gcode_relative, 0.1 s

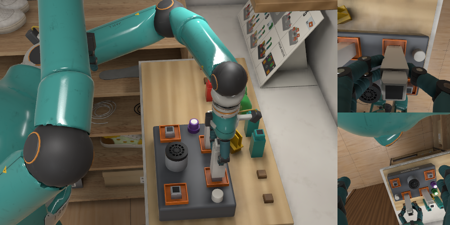R 216 44 401, 0 0 -100, 0 100 0, 126, tips 0 -75 146, 12 74 147, -12 74 147. L 511 111 169, -1 1 -100, 21 -98 -1, 26, tips 0 22 145, 12 -21 146, -12 -21 147. Base. Camera 495 -622 1030, -10 70 -71, 99 14 0

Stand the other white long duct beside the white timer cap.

T2 G91 G1 X0.0 Y0.0 Z-2.7 A0.0 B0.0 C0.0 S11.2
